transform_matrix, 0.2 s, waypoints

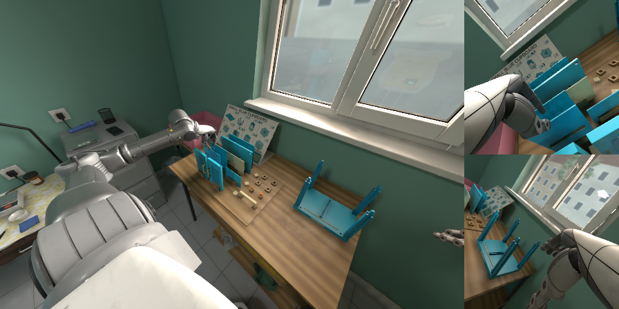R 561 -264 262, 34 24 -91, 74 52 42, 104, tips 9 -10 133, 25 112 135, 6 113 135, -11 113 131. L 540 582 213, 12 0 -99, -99 4 -12, 5, tips 16 -35 134, 17 -65 135, 7 -47 80, -11 -44 71. Base. Head 42 39. Camera 117 58 700, 58 51 -64, 66 -75 0
right matrix: -0.574 0.743 0.344 0.561 0.819 0.520 0.244 -0.264 0.002 0.422 -0.907 0.262; gripper: 0.104; thumb: 0.009 -0.010 0.133; index: 0.025 0.112 0.135; middle: 0.006 0.113 0.135; ring: -0.011 0.113 0.131
left matrix: -0.042 -0.992 0.121 0.540 -0.999 0.042 -0.002 0.582 -0.003 -0.121 -0.993 0.213; gripper: 0.005; thumb: 0.016 -0.035 0.134; index: 0.017 -0.065 0.135; middle: 0.007 -0.047 0.080; ring: -0.011 -0.044 0.071
base: 0.000 0.000 0.000
head: 0.727 0.687

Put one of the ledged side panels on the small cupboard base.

right middle: 0.007 0.113 0.135
left matrix: -0.042 -0.992 0.121 0.539 -0.999 0.042 -0.002 0.582 -0.003 -0.121 -0.993 0.209; index: 0.016 -0.066 0.135; middle: 0.007 -0.047 0.081; ring: -0.011 -0.044 0.072
